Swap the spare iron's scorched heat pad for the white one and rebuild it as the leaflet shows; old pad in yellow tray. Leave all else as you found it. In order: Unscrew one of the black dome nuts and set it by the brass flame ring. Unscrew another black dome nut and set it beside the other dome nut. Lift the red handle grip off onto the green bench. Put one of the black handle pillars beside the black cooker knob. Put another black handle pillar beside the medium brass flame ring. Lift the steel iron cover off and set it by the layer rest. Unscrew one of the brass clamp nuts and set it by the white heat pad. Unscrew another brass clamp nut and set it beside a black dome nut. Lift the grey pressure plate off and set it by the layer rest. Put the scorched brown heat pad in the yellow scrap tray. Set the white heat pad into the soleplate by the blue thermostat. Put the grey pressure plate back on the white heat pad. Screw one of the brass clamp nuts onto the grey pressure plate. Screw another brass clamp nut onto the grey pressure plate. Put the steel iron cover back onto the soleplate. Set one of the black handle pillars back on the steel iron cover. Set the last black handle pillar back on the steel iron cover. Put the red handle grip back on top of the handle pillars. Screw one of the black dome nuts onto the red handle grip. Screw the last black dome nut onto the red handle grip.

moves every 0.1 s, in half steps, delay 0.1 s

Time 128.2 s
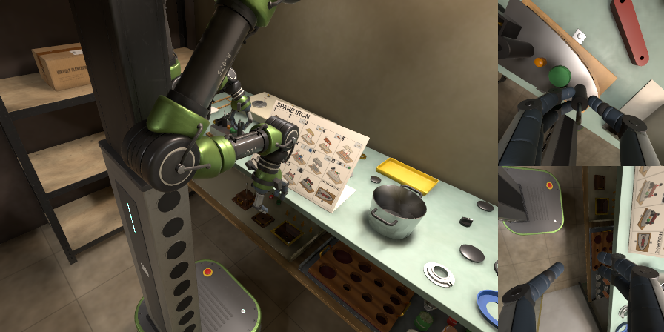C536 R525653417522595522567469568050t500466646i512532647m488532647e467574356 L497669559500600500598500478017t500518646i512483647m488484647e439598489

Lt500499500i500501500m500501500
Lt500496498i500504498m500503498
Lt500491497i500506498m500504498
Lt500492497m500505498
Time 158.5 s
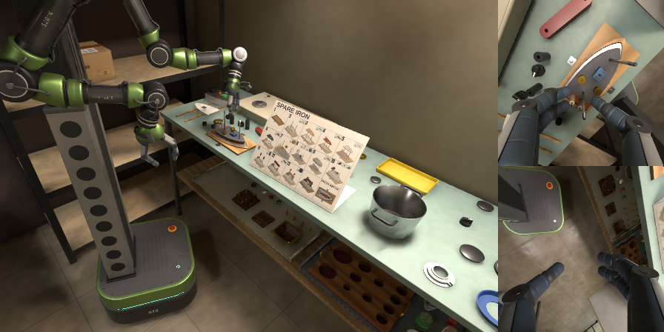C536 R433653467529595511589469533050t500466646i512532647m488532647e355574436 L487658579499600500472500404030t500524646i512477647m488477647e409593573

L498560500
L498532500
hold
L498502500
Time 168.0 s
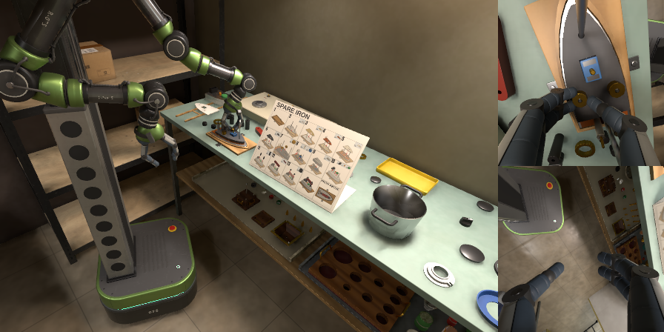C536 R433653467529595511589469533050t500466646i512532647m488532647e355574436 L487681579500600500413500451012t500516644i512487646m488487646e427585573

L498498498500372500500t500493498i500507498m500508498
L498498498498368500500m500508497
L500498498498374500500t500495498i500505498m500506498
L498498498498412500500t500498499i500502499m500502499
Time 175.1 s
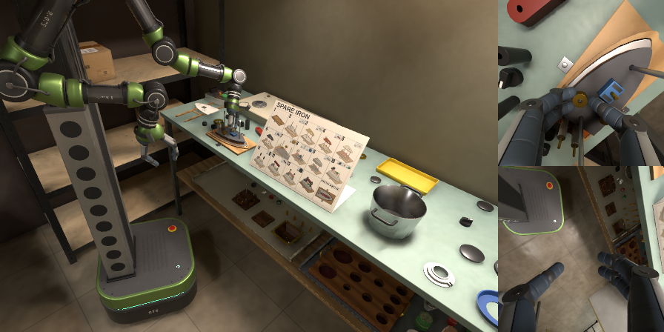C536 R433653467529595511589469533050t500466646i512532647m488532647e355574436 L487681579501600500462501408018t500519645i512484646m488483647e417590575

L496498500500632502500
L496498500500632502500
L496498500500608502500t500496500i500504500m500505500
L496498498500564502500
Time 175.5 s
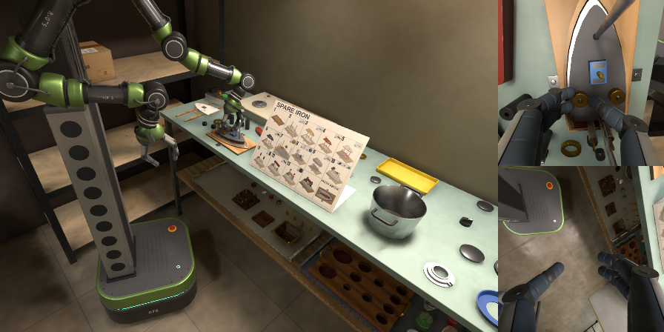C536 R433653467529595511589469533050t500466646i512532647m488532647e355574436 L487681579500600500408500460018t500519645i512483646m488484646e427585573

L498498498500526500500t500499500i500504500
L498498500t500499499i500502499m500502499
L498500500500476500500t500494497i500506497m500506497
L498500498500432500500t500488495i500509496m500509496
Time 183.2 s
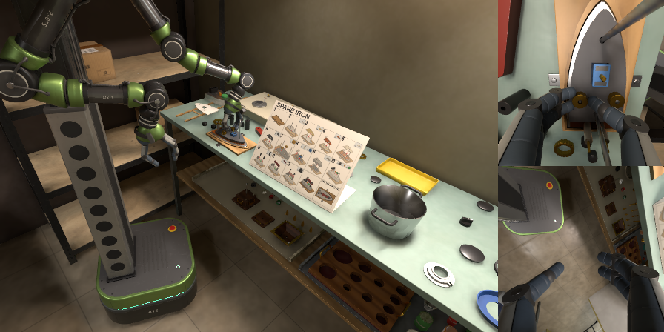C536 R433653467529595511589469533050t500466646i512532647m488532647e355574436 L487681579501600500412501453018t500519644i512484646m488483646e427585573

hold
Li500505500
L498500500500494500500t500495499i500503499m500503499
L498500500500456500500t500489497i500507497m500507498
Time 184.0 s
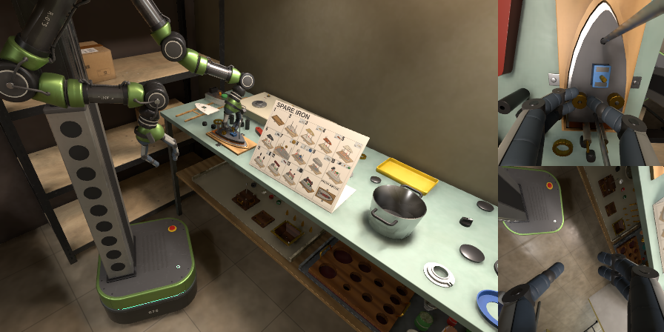C536 R433653467529595511589469533050t500466646i512532647m488532647e355574437 L487681579500600500438501422012t500516644i512488646m488486646e422587574

L498498500500374500500t500492497i500507497m500507497
L498498498498410500500t500497499i500502499m500502499
L496498498498460500500t500501500i500499500m500499500
L496498500498528498500t500502500i500498500m500498500
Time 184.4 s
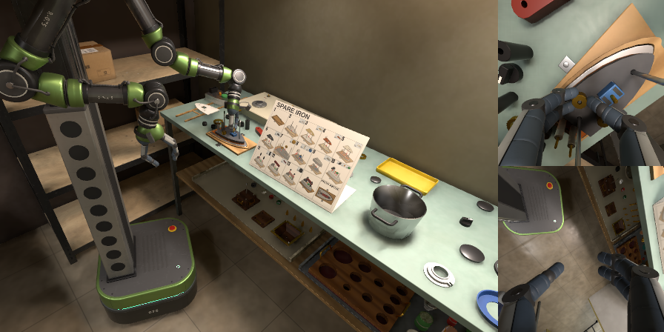C536 R433653467529595511589469533050t500466646i512532647m488532647e355574437 L487681578500600500490500401014t500516644i512487646m488484646e413592574

L496498500500582498500t500502500
L496498500500618500500m500499500
L498498500500630500500
L498498500500632502500
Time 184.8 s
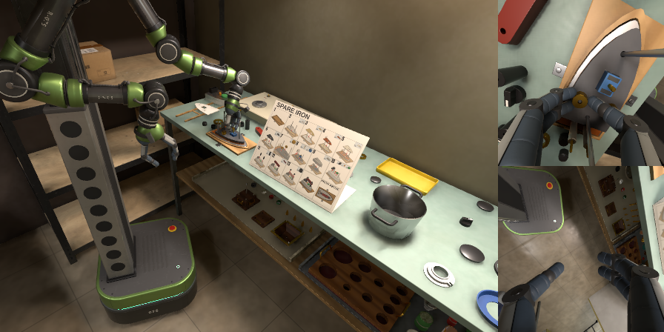C536 R433653467529595511589469533050t500466646i512532647m488532647e355574436 L487681579501600500436501423018t500519644i512485646m488483646e422587574

L496498500500624502500t500503501i500499500m500503500
L496496500500588502500m500504500
Lt500502501i500499500
Lm500499500
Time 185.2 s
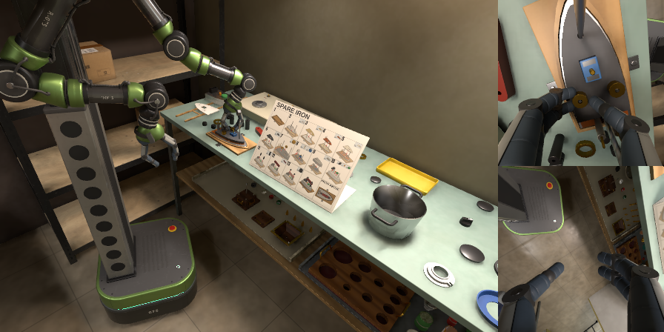C536 R433653467529595511589469533050t500466646i512532647m488532647e355574436 L487680579500600500405500470020t500521645i512484646m488485647e428584572

L498500498500494500500t500494499i500505499m500503499
L498500498500454500500t500489496i500509497m500507497
L500500498500412500500t500487495i500511496m500510496
L498498498500382500500m500510496
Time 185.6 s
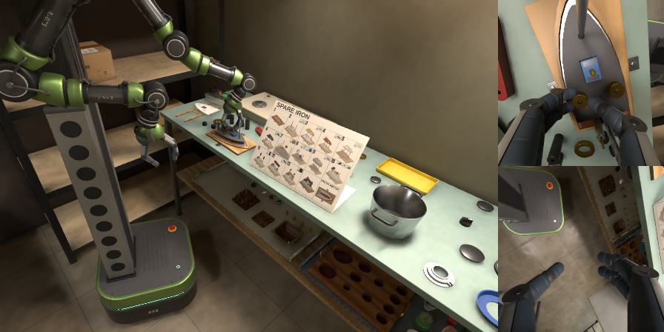C536 R433653467529595511589469533050t500466646i512532647m488532647e355574437 L487681579500600500413500450012t500516644i512487645m488486646e427585573

L498498498500372500500t500494498i500506498m500507498
L500496498500370498500
L500496498500376498500t500496499i500504499m500505499
L498496498498412500500t500498499i500502499m500502499
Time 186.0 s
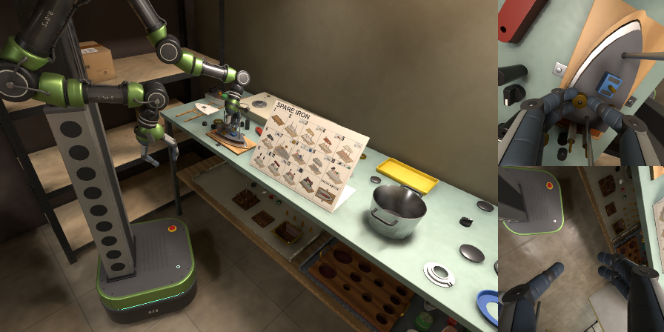C536 R433653467529595511589469533050t500466646i512532647m488532647e355574437 L487681579500600501464501407012t500516644i512487646m488486646e419589574

L498498498498462500500t500501500i500499500m500499500
L498500500500530500500
L496500500500584500500t500501500
L496498500500618500500
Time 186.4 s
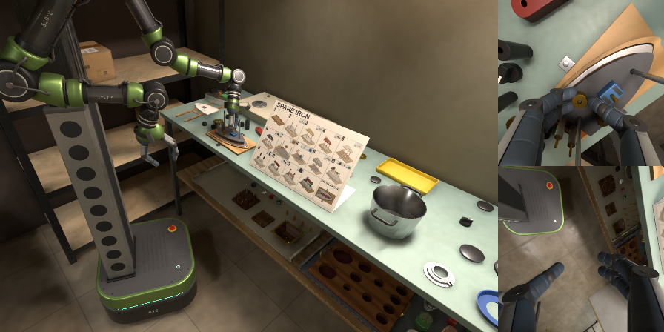C536 R433653467529595511589469533050t500466646i512532647m488532647e355574437 L487681579500600501471501404016t500518644i512485646m488484646e416590574

L496498500500630500500m500500499
L498498500500634500500i500501499
L496498500500628502500t500501501i500500501
L496496500500588502500t500497500i500503500m500503500
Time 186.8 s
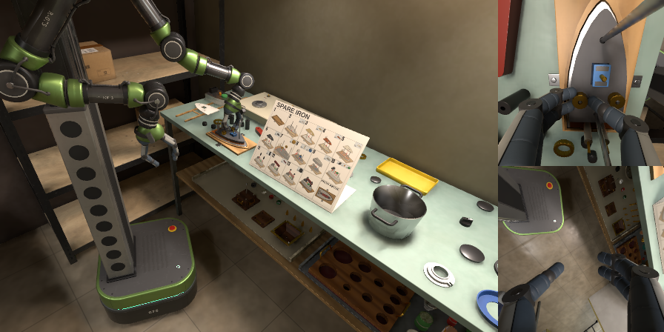C536 R433653467529595511589469533050t500466646i512532647m488532647e355574436 L487681579501600500412501453016t500518644i512485646m488484646e426585573

L496496500500544502500t500493498i500506499m500507499
Lt500491497i500507497m500508498
L498500500500494500500t500494498
L498500500500456500500t500493498i500507498m500508498
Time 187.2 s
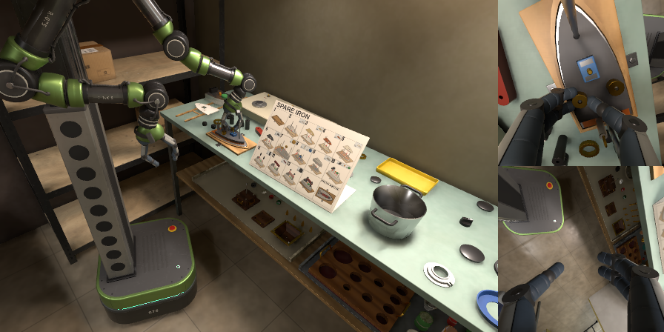C536 R433653467529595511589469533050t500466646i512532647m488532647e355574436 L487681579500600500404500470014t500516644i512486646m488485646e428584572

L498498498500414500500
L498498498500382500500m500508498
L498498498500372500500i500505498
L498498498500370500500t500493497m500508497
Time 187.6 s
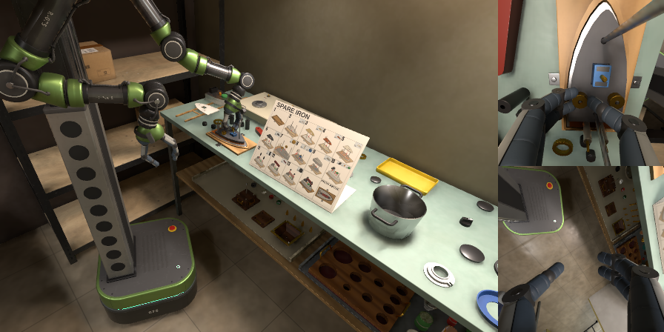C536 R433653467529595511589469533050t500466646i512532647m488532647e355574437 L487681579500600501438501421012t500516644i512487646m488486646e422588574

L500498498498376500500t500495498i500504498m500506498
L498498498498412500500t500498499i500501499m500502499
L498498498498460500500t500501500i500499500m500499500
L498498498500530498500t500503500i500498500m500498500
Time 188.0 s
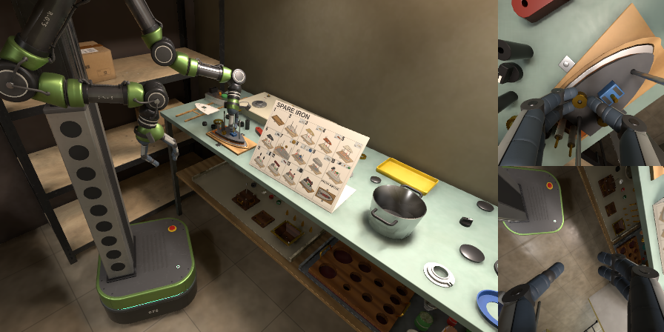C536 R433653467529595511589469533050t500466646i512532647m488532647e355574437 L487680578500600500490500400014t500516644i512486646m488485647e413592574

L498500500500584498500m500498500
L498500500500618500500i500499500
L498498500500630500500
L496498500500634502500t500499500
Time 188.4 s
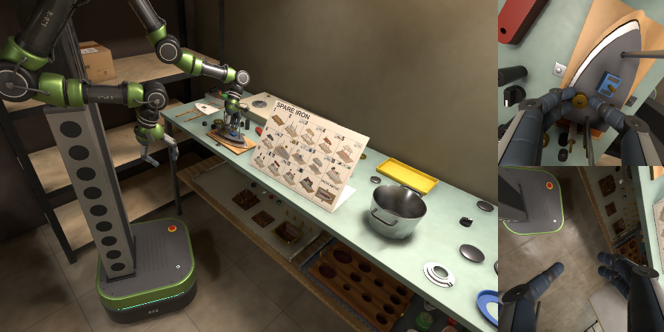C536 R433653467529595511589469533050t500466646i512532647m488532647e355574436 L487681579501600500437501422018t500519644i512484646m488483646e422587574

L496498500500626502500t500499501i500504500m500504500
L496496500500588502500t500498501m500499500
Lt500497501i500504500m500499500
L496498500t500499499i500501499m500502499
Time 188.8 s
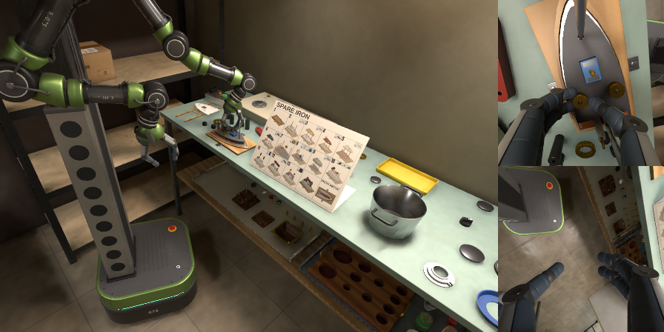C536 R433653467529595511589469533050t500466646i512532647m488532647e355574436 L487680579500600499405500470017t500518645i512486647m488483647e428584572

L498500502502494500500t500495498i500505498m500508498
L498500502500456500500t500493497i500507497m500510497
L498500500500414500500t500493497
L498498500500382500500t500491497i500507498
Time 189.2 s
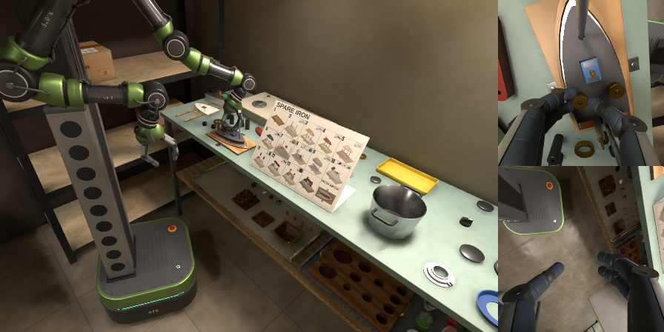C536 R433653467529595511589469533050t500466646i512532647m488532647e355574436 L487681579500600500413500451014t500517645i512487646m488485646e427585573

L498498500500370500500t500490496i500507497m500509497
L498498500500368500500t500489496i500508497m500510497
L498498498498374500500t500488496i500508497
L498498498498410500500m500511496
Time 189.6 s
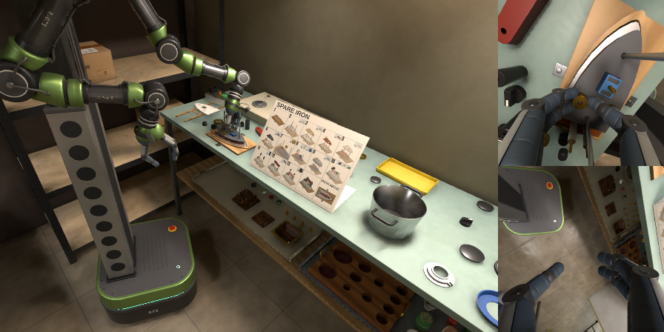C536 R433653467529595511589469533050t500466646i512532647m488532647e355574437 L488681579500600501472501404013t500516644i512488646m488485646e416590574

hold
L496498500
hold
hold
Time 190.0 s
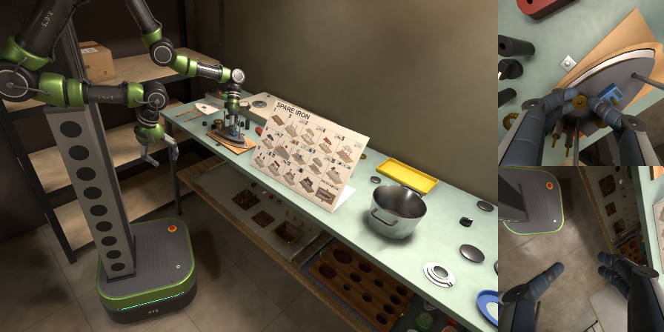C536 R433653467529595511589469533050t500466646i512532647m488532647e355574437 L488681579500600500491500400013t500516644i512488646m488485646e413592574

Lt500492497i500506498m500509497
L496498500500506500500t500497499i500502499m500503499
L496498500500542500500t500501500i500499500m500499500
L494498500500586500500t500502500i500498500m500498500
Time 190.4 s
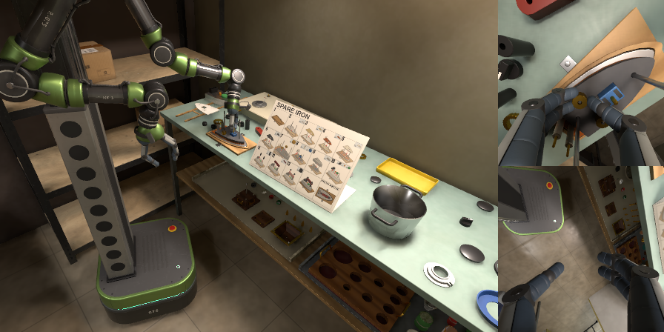C536 R433653467529595511589469533050t500466646i512532647m488532647e355574437 L487680579500600500485500401014t500517645i512487646m488485647e414591574

L496498500500618500500t500502500i500498500m500497500
L496498500500630500500m500498500
L498498500500632500500
L498498500500624502500t500497501i500504500m500504500
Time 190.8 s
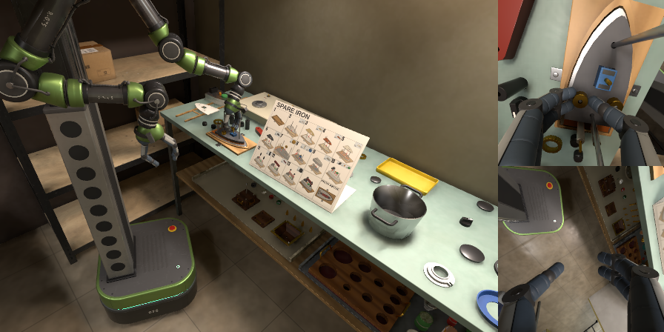C536 R433653467529595511589469533050t500466646i512532647m488532647e355574436 L487681579501600500422501437019t500519645i512484646m488483646e424586574

L498496500500586502500i500500501m500505500
L496498498500544502500
Lt500501500i500499500m500505500
L498500500500494500500t500495498i500505498m500504498
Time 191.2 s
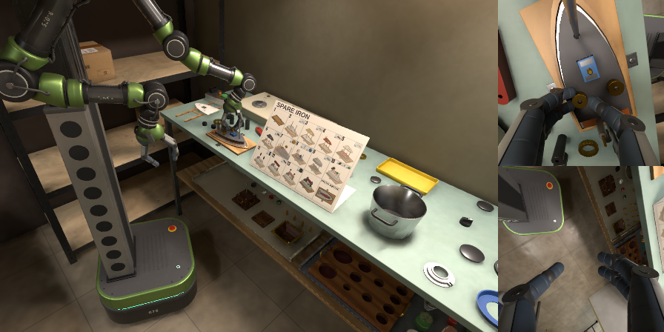C536 R433653467529595511589469533050t500466646i512532647m488532647e355574436 L487680579500600500404500471015t500517646i512484647m488485647e428584572

L498500500500454500500t500490496i500510497m500508497
L498500498500412500500t500485494i500513495m500511495
L500498498500382500500t500491496i500507497m500507497
L500498498500372498500i500506498
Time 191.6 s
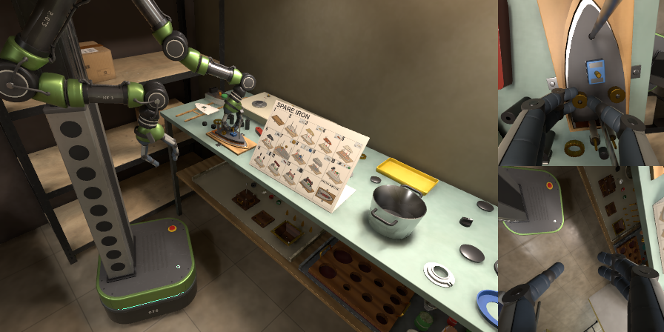C536 R433653467529595511589469533050t500466646i512532647m488532647e355574437 L487681579500600501424500435011t500515645i512487646m488487646e425586574

L500498498498370498500t500492497
L500496498498376498500t500494498i500505498m500505498
L500496498498412500500t500498499i500502499m500502499
L498498498498462500500t500501500i500499500m500499500
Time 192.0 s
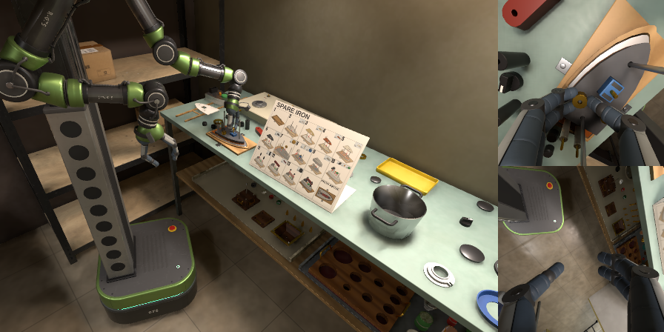C536 R433653467529595511589469533050t500466646i512532647m488532647e355574437 L487681579500600500486500401013t500516645i512486646m488486646e413592574

L498498500500530500500t500502500i500498500m500498500
L498498500500584500500t500503500i500497500m500498500
L498498500500618500500m500498500
L498498500500630500500
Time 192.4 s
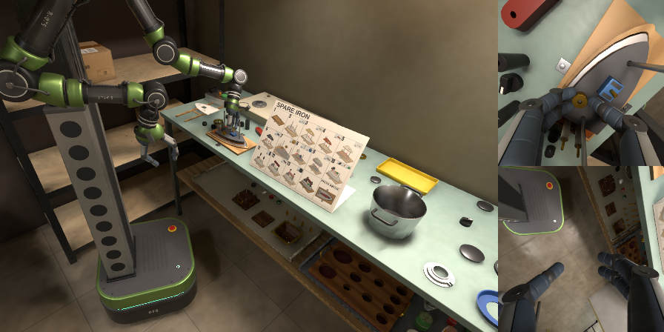C536 R433653467529595511589469533050t500466646i512532647m488532647e355574436 L487681579501600500453500412018t500519645i512483647m488483647e419589575

L496498500500634500500
L496498500500626502500t500497501i500504500m500504500
L496498500500588502500i500505500m500505500
Lt500496501
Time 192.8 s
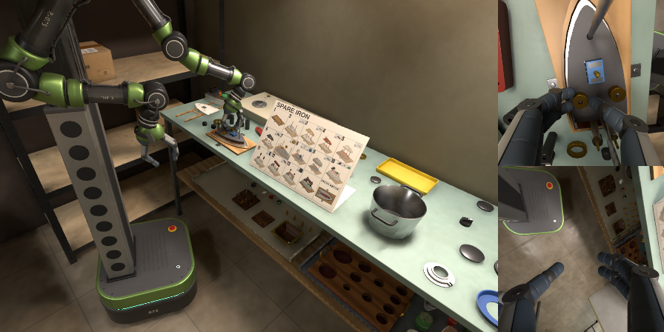C536 R433653467529595511589469533050t500466646i512532647m488532647e355574436 L487680579500600500406500466016t500518646i512485647m488484647e428584573

L496498500t500501500i500502500m500499500
L496498500500494500500t500494498i500504498m500505498
L498500500500454500500t500489495i500508496m500509496
L498500498500412500500t500485493i500511495m500513495
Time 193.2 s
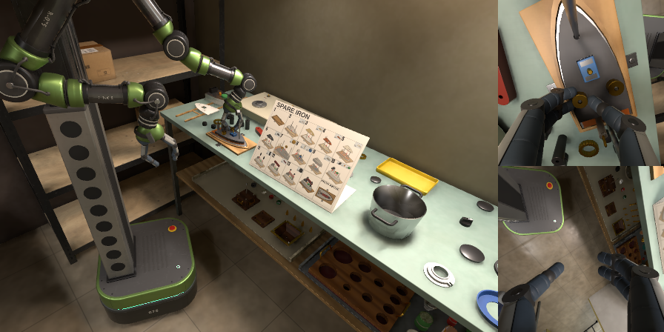C536 R433653467529595511589469533050t500466646i512532647m488532647e355574436 L487680579500600500405500468015t500517646i512486647m488484647e428584572

L498498498500382500500t500487494
L500496498500372500500
L500496500500370500500
L500496500500376500500t500491497i500507498m500509497
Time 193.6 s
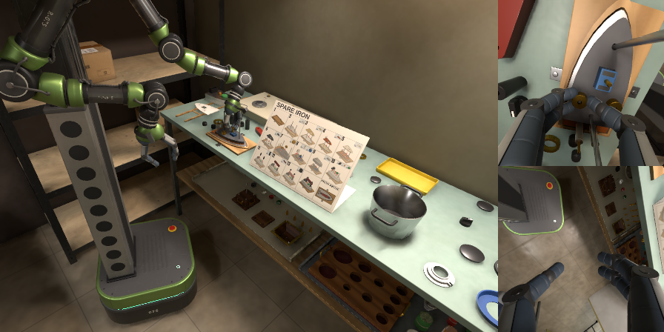C536 R433653467529595511589469533050t500466646i512532647m488532647e355574437 L487681579500600501455501411012t500515644i512487646m488486646e419589574

L500496498498412500500t500497499i500502499m500503499
L498496498498462498500t500501500i500499500m500499500
L498498500500530498500t500502500i500498500m500498500
L496498500500584498500t500502500i500498500m500498500
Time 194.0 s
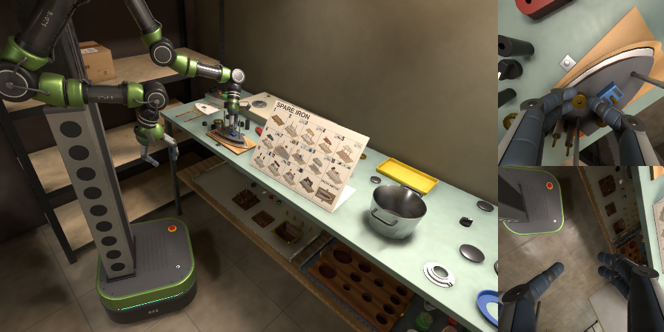C536 R433653467529595511589469533050t500466646i512532647m488532647e355574437 L487680578500600500489500401015t500516645i512485646m488484647e413592574

L498500500500618500500
L496500500500630502500
L496498500500632502500
L496496500500626502500t500498501i500504500m500504500
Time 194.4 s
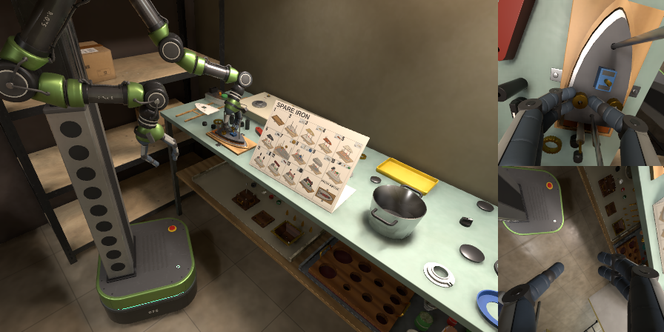C536 R433653467529595511589469533050t500466646i512532647m488532647e355574436 L487681579501600500429501429018t500518645i512484646m488483647e422587574

L496496500500588502500t500497501m500505500
Lt500501500i500504500
Lt500497499i500502499m500502499
L498500500500494500500t500492496i500506497m500505497
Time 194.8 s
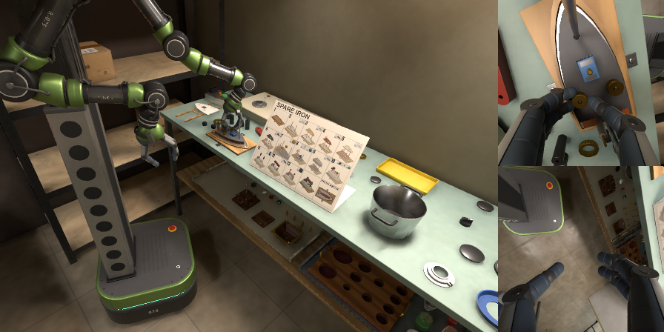C536 R433653467529595511589469533050t500466646i512532647m488532647e355574436 L487680579500600500404500471016t500518645i512485647m488485647e428584572

L498500500500454500500t500487495i500509496m500509496
L498500500500412498500t500487495i500511496m500510496
L500498498500382500500m500510496
L500498498500372500500
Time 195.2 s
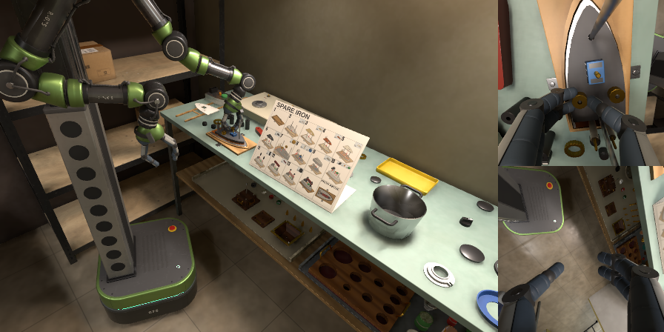C536 R433653467529595511589469533050t500466646i512532647m488532647e355574436 L487681579500600500424500435013t500516645i512487646m488486646e424586574

L500498500500370500500
L500498500500376500500t500491497i500507498m500508498
L498496500498412500500t500497499i500502499m500503499
L498498500498460498500t500501500i500499500m500499500
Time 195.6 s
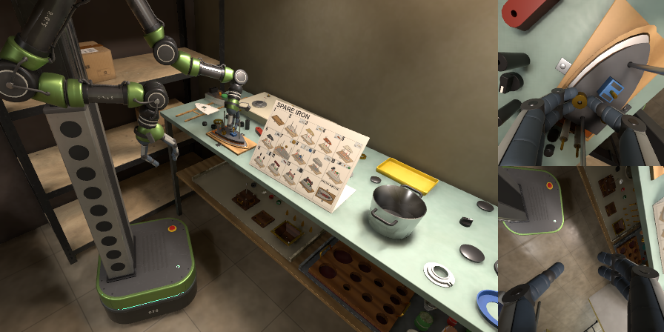C536 R433653467529595511589469533050t500466646i512532647m488532647e355574437 L487680579499600501480501402013t500516645i512487646m488485646e416590574

L496498500500528498500t500502500i500498500m500498500
L496498500500584498500t500502500i500498500m500498500
L496498500500618500500
L498498500500630502500
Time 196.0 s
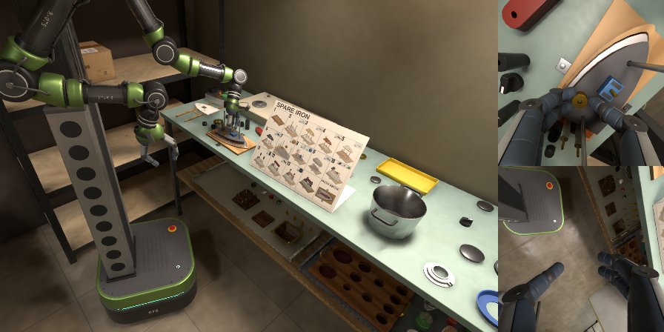C536 R433653467529595511589469533050t500466646i512532647m488532647e355574436 L487680579501600500453501412018t500518645i512484646m488483647e419589574

L498498500500632502500i500498500m500499500
L498498500500626502500t500497501i500504500m500505500
L496498500500588502500t500501501
Lm500505500
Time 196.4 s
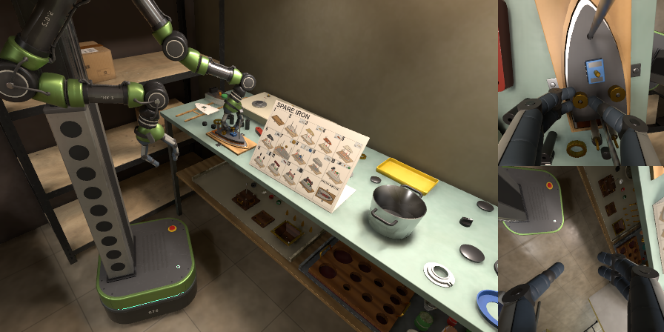C536 R433653467529595511589469533050t500466646i512532647m488532647e355574436 L487680579500600500406500465016t500518646i512485647m488485647e428584573

Lt500502500i500505500m500501500
L498498500500494500500t500494498i500504499m500504498
L498498498500456500500t500488496i500507497m500508497
L498500498500412498500t500484494i500510495m500512495
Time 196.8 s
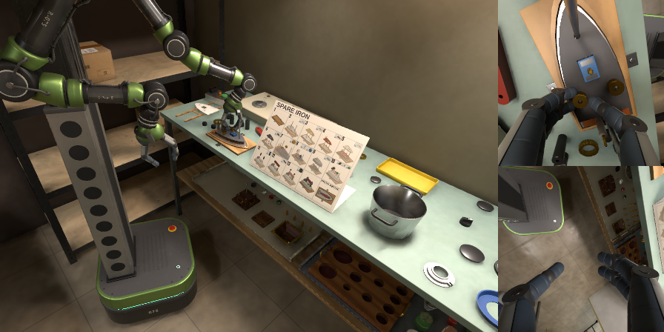C536 R433653467529595511589469533050t500466646i512532647m488532647e355574436 L487680579500600500407500464013t500517645i512487647m488486647e428584573

L498498498500382498500t500489496i500508496m500510496
L498498498500372500500t500492497i500506497m500508497
L500498498498370500500
L500498498498376500500
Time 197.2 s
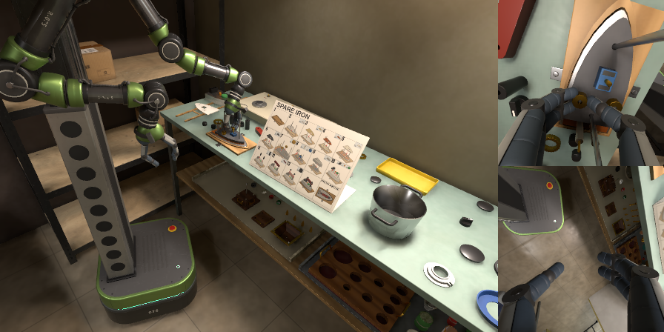C536 R433653467529595511589469533050t500466646i512532647m488532647e355574437 L487680579500600501446501416012t500516645i512487646m488487646e422588574

L500496498498412500500t500491496i500508497m500509496
L498496498t500492497i500506498m500508497
Lt500491497i500507498m500509497
L498498498500498498500t500490497i500509497m500510496
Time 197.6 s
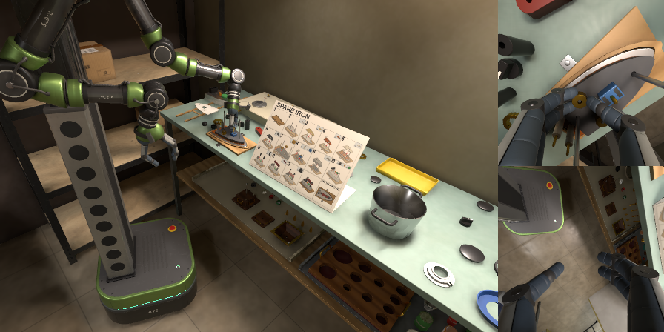C536 R433653467529595511589469533050t500466646i512532647m488532647e355574437 L487680579499600500492500400012t500515644i512486646m488486647e412592574

Lt500489496i500510496m500511496
Lt500491496i500509496
Lt500489495i500510496
Lm500512495
hold
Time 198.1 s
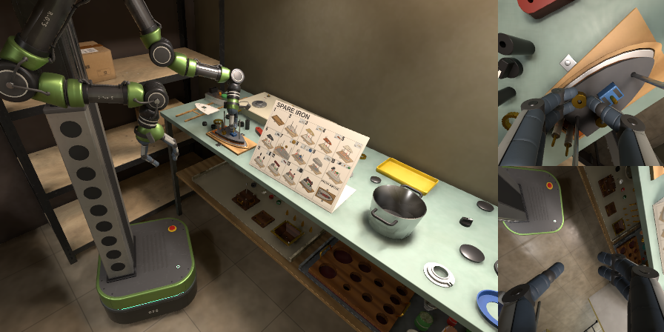C536 R433653467529595511589469533050t500466646i512532647m488532647e355574437 L487680578500600500492500400011t500515644i512487646m488486646e412592574

Lt500493498i500507498m500508497
Lt500498499i500502499m500503499
L498498500500506500500t500501500i500499500m500499500
L498498500500544500500t500502500i500498500m500498500
L498498500500586500500t500503500i500497500m500497500
L498498500500618500500
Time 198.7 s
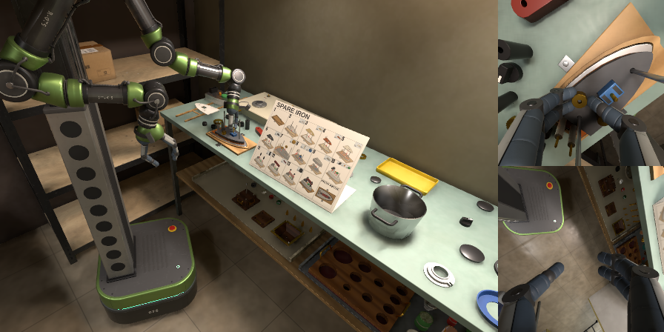C536 R433653467529595511589469533050t500466646i512532647m488532647e355574437 L487680579500600500470500405017t500518645i512484647m488484647e416590574

L498498500500630500500
L496498500500632502500
L496498500500624502500t500498501i500504500m500505500
L496498500500586502500t500497501i500505500
